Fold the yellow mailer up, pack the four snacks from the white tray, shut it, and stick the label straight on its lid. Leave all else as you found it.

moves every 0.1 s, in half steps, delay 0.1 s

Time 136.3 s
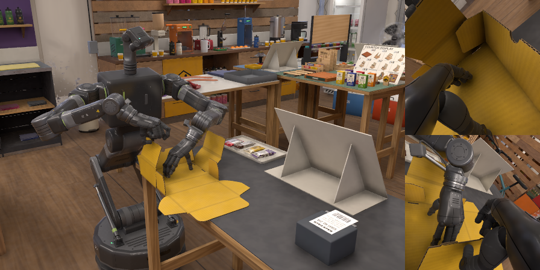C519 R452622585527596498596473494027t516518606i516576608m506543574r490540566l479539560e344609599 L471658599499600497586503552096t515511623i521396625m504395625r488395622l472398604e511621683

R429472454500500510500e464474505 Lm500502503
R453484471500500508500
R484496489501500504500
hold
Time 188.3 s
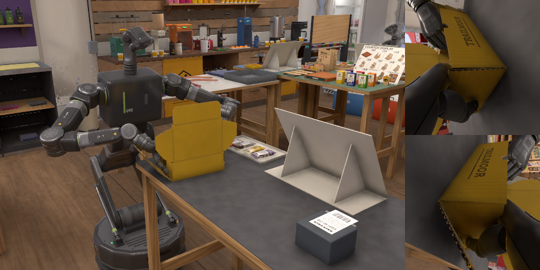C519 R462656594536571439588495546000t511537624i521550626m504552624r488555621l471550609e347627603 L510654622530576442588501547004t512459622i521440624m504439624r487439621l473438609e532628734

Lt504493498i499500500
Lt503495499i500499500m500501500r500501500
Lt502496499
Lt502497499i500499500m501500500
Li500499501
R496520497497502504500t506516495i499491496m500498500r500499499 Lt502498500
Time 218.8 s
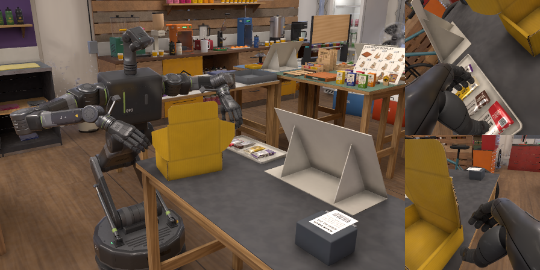C519 R439625589561575525558479421044t515518624i521576625m504577626r487576622l472579609e318606609 L528634674505600499452503588075t514498624i521408625m504408625r487408622l473407608e530600772

L515568539502464509500
L507546526501478504500
L502516511
L500500502
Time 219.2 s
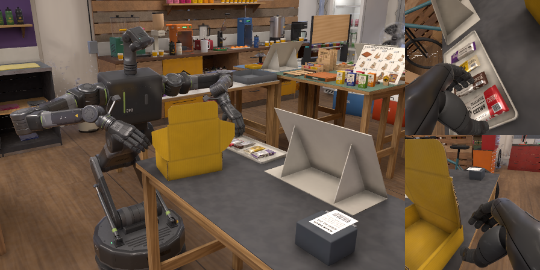C519 R439625589561575525558479421044t515518624i521576625m504577626r487576622l472579609e318606609 L530646681500600500436500576075t514498624i521408625m504408625r487408622l473407608e527597778

hold
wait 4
L498496500
hold
hold
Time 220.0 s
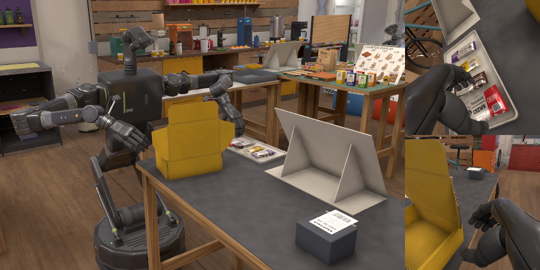C519 R439625589561575525558479421044t515518624i521576625m504577626r487576622l472579609e318606609 L530645681500600500436500577075t514498624i521408625m504408625r487408622l473407608e527597778

hold
L523502484500506500500t501492500i500506500m500506500r500505500l500505502
L547506466500512500500t501487500i500512500m500511500r500510500l500511501
L557510458500514500500t500486500i500513500m500512500r500511500l500512501
L554508461500514500500t500498500i500501500m500501500l500505500
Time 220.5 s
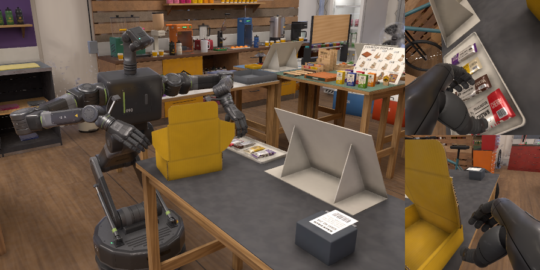C519 R439624589561575525558479421044t515518624i521576625m504577626r487576622l472579609e318606609 L535646677500600500439500579062t515491624i521415625m504414625r487413622l473413610e529599775

L540506471500512500500t500495500i500502500m500501500r500506500l500503500
L523506484t500500501i500503500m500503500r500502500
L510506492t500497500r500503500
L503508496498502500500i500503500m500505500
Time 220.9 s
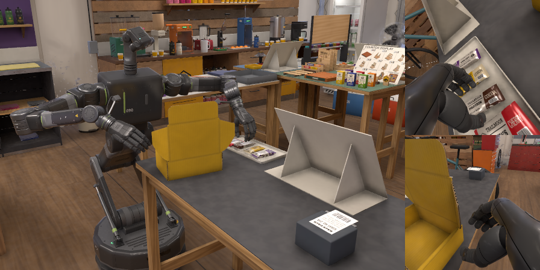C519 R439625588561575525558479421044t515518624i521576625m504577626r487576622l472579609e318606609 L544648671500600501445499584050t515484624i521421625m504419625r487421622l473420609e531603770

L500514500t500494499i500502500m500501500
L500520502t500499500i500501500m500502500
L500522502m500501500
L500522502
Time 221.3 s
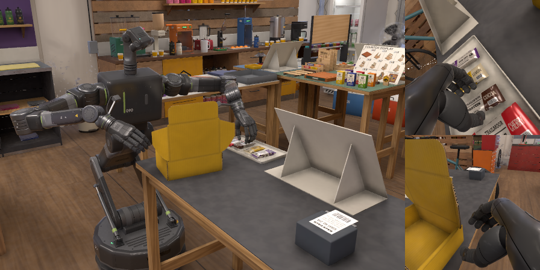C519 R439625589561575525558479421044t515518624i521576625m504577626r487576622l472579609e318606609 L544651670500600500446500584043t515481624i521424625m504423625r487423622l473420609e531604770

L498522502
L498520502
L498512500
hold
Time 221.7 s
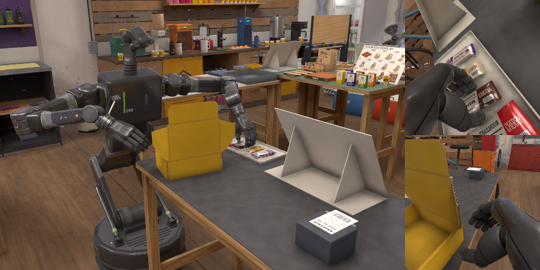C519 R439625589561575525558479421044t515518624i521576625m504577626r487576622l472579609e318606609 L544656670500600500446500584043t515482624i521424625m504424625r487423622l473420609e531605770

hold
Lt500498500i500502500m500503500r500504500l499502500
Lt500495500i500505500m500505500r500506500l499504500
Ll500504500
Lt500496500i500505500m500505500r500506500l500505500
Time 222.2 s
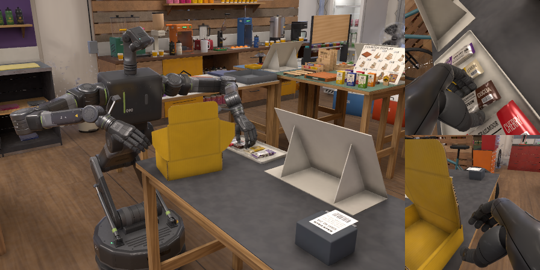C519 R439625589561575525558479421044t515518624i521576625m504577626r487576622l472579609e318606609 L544657670500600500446500584040t515481624i521426625m504427625r487426622l472422609e531605770

Lt500501500i500505500m500505500r500506500l500505500
Lt500499500i500501500m500500499l500506500
Lt500492498i500502499m500500499r500502499
Lt500485497i500504499m500500499
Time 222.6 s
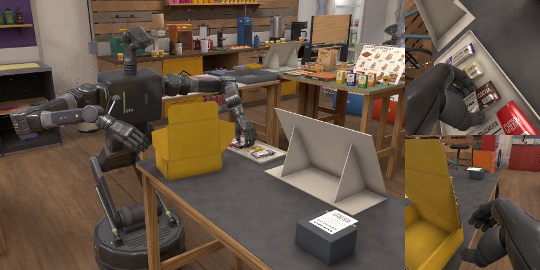C519 R439625589561575525558479421044t515518624i521576625m504577626r487576622l472579609e318606609 L544657670500600500446500584036t515481625i521430626m504430625r487432622l472429609e531605770

Lt501483497i500506499m500503500r500502499
Lt500485497r500502499
Lm500504499l500501500
Li500507499
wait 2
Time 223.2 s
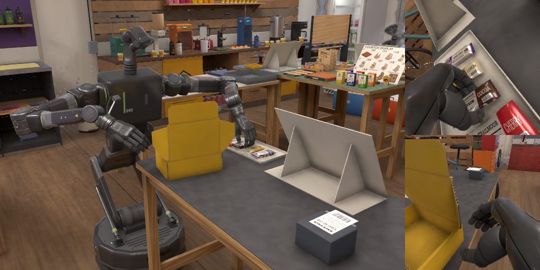C519 R439625589561575525558479421044t515518624i521576625m504577626r487576622l472579609e318606609 L544657670500600500446500584033t516478624i521429625m504430625r487431622l473432609e531605770

L500496502
L500474502
L500446500
L500430500
L498434500
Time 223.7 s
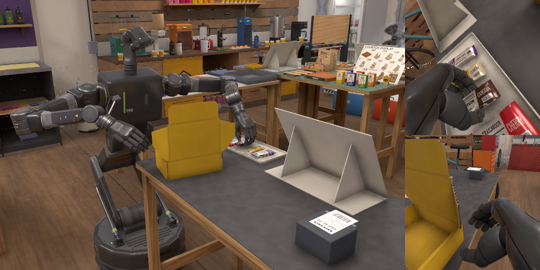C519 R439625589561575525558479421044t515518624i521576625m504577626r487576622l472579609e318606609 L544652670500600500446500584033t516478624i521429626m504430625r487431622l473432609e531604770

L498458500
L498482500
Lt499487497r501502500
hold
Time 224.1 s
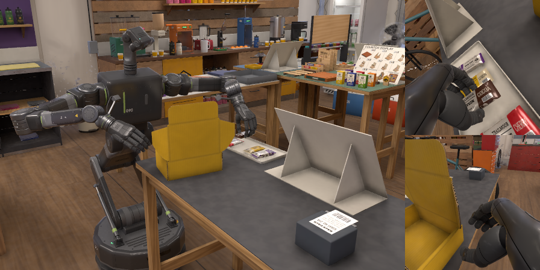C519 R439625589561575525558479421044t515518624i521576625m504577626r487576622l472579609e318606609 L544643670500600500446500584033t516478624i521429626m504430625r487431622l473432609e531603770

L498498502
hold
hold
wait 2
L476462487500512498500e507496487
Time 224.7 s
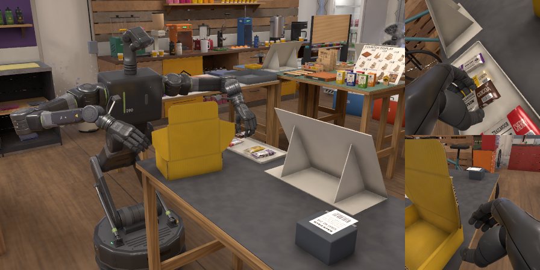C519 R439625589561575525558479421044t515518624i521576625m504577626r487576622l472579609e318606609 L544643670500600500446500584033t515478624i521429626m504430625r488430622l473432609e531603770

L455428469500526498500
L440422454500536500500
L436442449502538500500
L437466447500538500500
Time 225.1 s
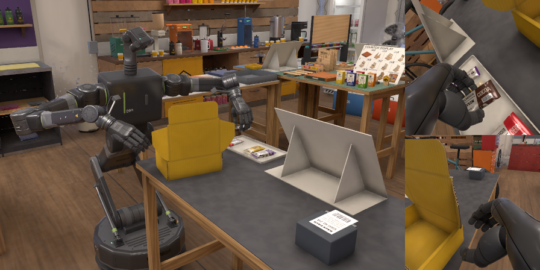C519 R439625589561575525558479421044t515518624i521576625m504577626r487576622l472579609e318606609 L537633665500600500460500591033t515478624i521429626m504430625r488430622l473432609e533604763

L439482446500538500500
L437492445500540502500
L437496443500540500500
L437498443500540500500
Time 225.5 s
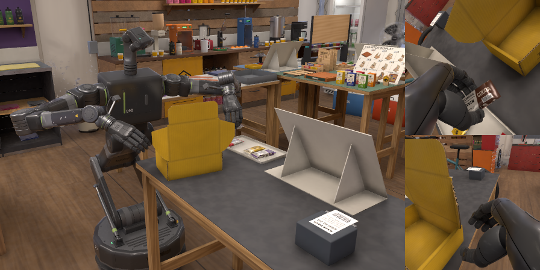C519 R439625588561575525558479421044t515518624i521576625m504577626r487576622l472579609e318606609 L524628653500600501486499599033t515478624i521429626m504430625r488430622l473432609e536608749

L437498443498538500500
L440498442498538502500
L440498440500540500500
L443498438500538500500e487504416
